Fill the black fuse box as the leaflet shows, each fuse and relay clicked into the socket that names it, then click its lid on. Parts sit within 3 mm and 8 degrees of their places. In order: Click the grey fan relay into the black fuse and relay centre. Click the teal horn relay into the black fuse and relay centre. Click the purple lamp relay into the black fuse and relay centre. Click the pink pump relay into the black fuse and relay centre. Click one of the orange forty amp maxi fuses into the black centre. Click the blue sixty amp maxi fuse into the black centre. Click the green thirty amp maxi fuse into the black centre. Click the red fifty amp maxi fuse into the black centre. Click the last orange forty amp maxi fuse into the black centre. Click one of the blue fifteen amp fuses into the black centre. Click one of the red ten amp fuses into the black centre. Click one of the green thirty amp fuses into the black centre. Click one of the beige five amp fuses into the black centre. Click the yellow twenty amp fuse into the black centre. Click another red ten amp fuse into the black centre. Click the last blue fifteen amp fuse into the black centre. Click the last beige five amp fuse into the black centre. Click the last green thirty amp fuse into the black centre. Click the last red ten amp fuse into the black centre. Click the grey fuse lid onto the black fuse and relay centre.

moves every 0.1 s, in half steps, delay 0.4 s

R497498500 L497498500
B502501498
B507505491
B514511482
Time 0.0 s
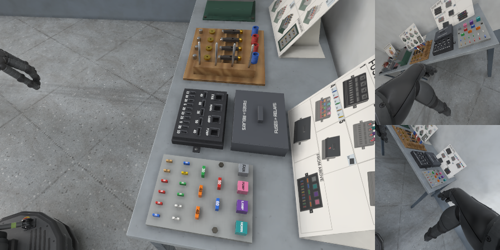C554 R375584266500600500595500533096t515488623i521606624m504606625r487607622l472604602e354565184 L381602356500600500405500467096t515512623i521394624m504394625r487393622l472396602e307586400

B522517474
B529521466
B536525458
B541528452
B546532446
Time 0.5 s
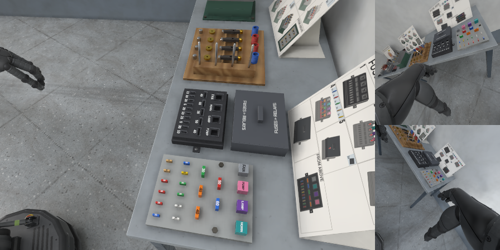C554 R377584265500600500596500529096t515488623i521606624m504606625r487607622l472604602e354565185 L386601355500600500404500471096t515512623i521394624m504394625r487393622l472396602e313586402

B550534441
B553536437
B555538435
B557539434
B557538433
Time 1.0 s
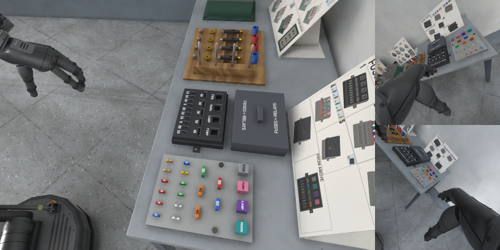C554 R390584267500600500599500512096t515488623i521606624m504606625r487607622l472604602e353565191 L415601354500600500401500488096t515512623i521394624m504394625r487393622l472396602e348586412

B556538434
B555537435
B553536438
B549533442
B544530448
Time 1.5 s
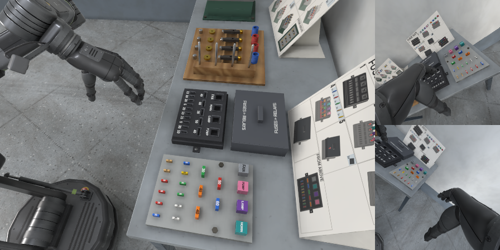C554 R409584266500600500599500487096t515488623i521606624m504606625r487607622l472604602e353565201 L454602343500600500401500514096t515512623i521394624m504394625r487393622l472396602e402586416

B537526456
B532523462
B526519469
B519514477
B511509486
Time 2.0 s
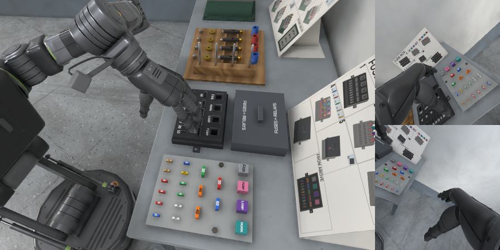C554 R424585260500600500594500465096t515488623i521606624m504606625r487607622l472604602e355565209 L485602326499600500406499535096t515512623i521394624m504394625r487393622l472396602e452586407

B505504494
hold
hold
hold
hold
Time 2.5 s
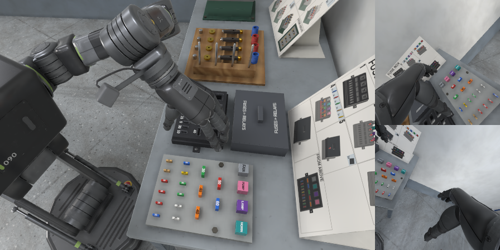C554 R429585256500600500590500457096t515488623i521606624m504606625r487607622l472604602e356565213 L496602317499600500410499543096t515512623i521394624m504394625r487393622l472396602e474586400

hold
hold
hold
hold
hold
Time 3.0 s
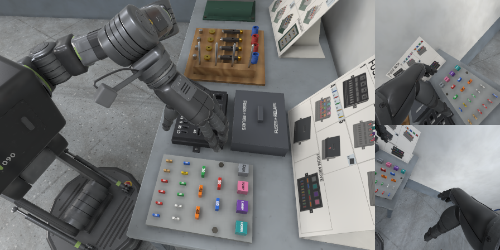C554 R429585256500600500590500457096t515488623i521606624m504606625r487607622l472604602e356565213 L496602316500600500410500543096t515512623i521394624m504394625r487393622l472396602e474586399

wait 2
Li501500500r500508501l500501501
Li502500500m501500500r500538496l502520507
Li502500500m502500500r502563471l505552499
Lr502554450l507563471
Lr502528451l505542452
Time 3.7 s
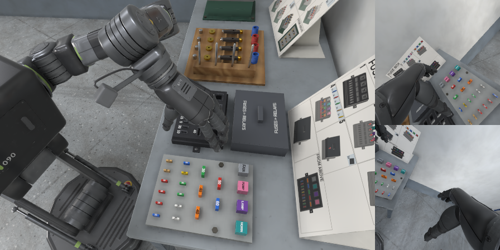C554 R429584256500600500590500457096t515488623i521606624m504606625r487607622l472604602e356565213 L496602316500600500410500543096t515512623i521394624m504394625r487393622l472396602e474586399

Li501500500r501505472
Ll500500484
Lr500499497l501500498
L502504503500498500500t500495501i500509501m500506500r500500499l501500497
L511514504500494500500t500489501i500514501m500511500r500500499
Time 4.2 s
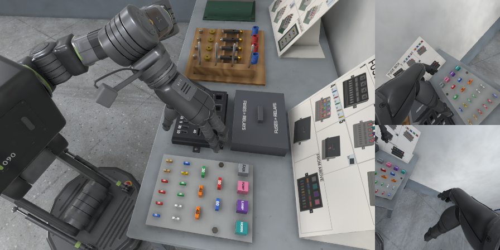C554 R429584256500600500590500457096t515488623i521606624m504606625r487607622l472604602e356565213 L495602316500600500410500543096t515512623i523394624m506394625r490460576l479462579e474586399

L522528505500492500500t500489501i500514500m500512500
L533542509500490500500t500487500i500511500m500512500
L546558512500490500500t500487500i500512500m500512500
L555570515500490500500t500487500i500513500m500512500
L561578516500490500500t500487500i500512500m500512500
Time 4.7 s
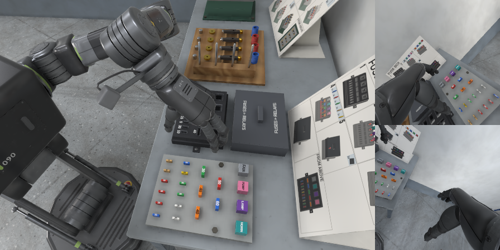C554 R429584256500600500590500457096t515488623i521606624m504606625r487607622l472604602e356565213 L497603317500600500409499542091t515507624i524403626m506399625r490460566l479461560e474586399

L561580516500490500500t500489500i500505500m500512500
L561580516499490498500t500492500i500504500m500505500e500534510
L558578515499490498500t500498500m500505500
L558578515499490498500t500498500
L555580515500490500500t500496499i500503499m500504499r500500499
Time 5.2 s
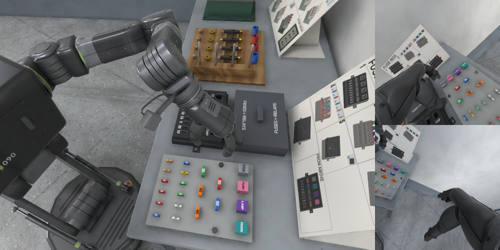C554 R429584256500600500590500457096t515488623i521606624m504606625r487607622l472604602e356565213 L509619319499600500406499534052t515488624i524423625m506418625r490460566l479461560e475595402

L548576513500490500500t500499500i500501500m500501500r501500500
L536566507500490500500t500496500i500503500m500503500r500500499
L522552505499490498500t501491499i499505500m500505499r500500497l500500498
L511536504499492498500t500501500i500499500m501499500r499500500l500500501
L502520503r500500501l500500501
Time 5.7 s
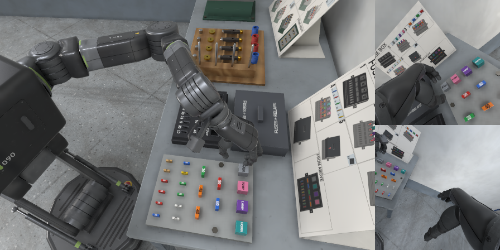C554 R429584256500600500590500457096t515488623i521606624m504606625r487607622l472604602e356565213 L525640323499600500403498525038t515480624i524427625m506427625r490460566l479461560e476605403

Ll500500501
L498500501e502494499
hold
hold
L501506502500498500500
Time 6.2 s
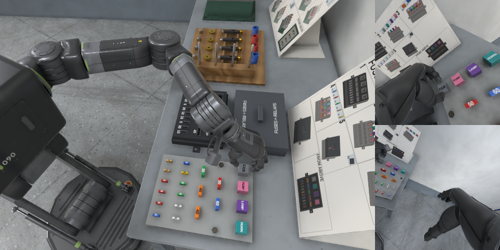C554 R429584256500600500590500457096t515488623i521606624m504606625r487607622l472604602e356565213 L531653324498600500402499518033t515477624i524428625m506428625r490460565l479461560e476610402

L502516503
L501522502
L500520500t500497500i500502500m500503500
L497518500t500495500i500504500m500505500
L498512501i500504500
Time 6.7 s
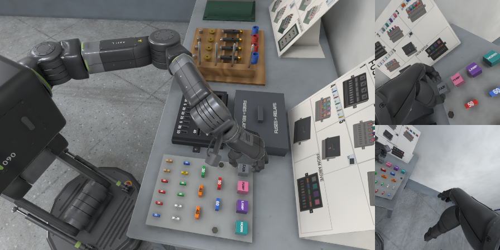C554 R429584256500600500590500457096t515488623i521606624m504606625r487607622l472604602e356565213 L531654324499600500402499518037t515479624i524427625m507427625r490460566l479461560e476610402

Lt500496500i500504500m500505500
Lt500497500i500504500m500505500
Lt500497500i500504500m500505500
Lt500502500i500504500m499500500
Lt500499500i499500500m499501500
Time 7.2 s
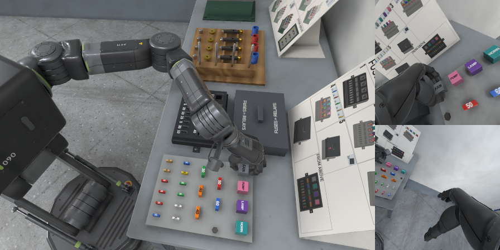C554 R429584256500600500590500457096t515488623i521606624m504606625r487607622l472604602e356565213 L531659324499600500402499517030t515476624i524430625m507431625r490460566l479461560e476612402

Lt501487497i499504499m499506498r500500499l500500499
Lt502475492i499509497m500512495r500500497l501500497
L496496501t503468488i499514495m500515493
Lt502471489i498515495r500500497l501499497
Lt502471489m499516493r500500497l501499497
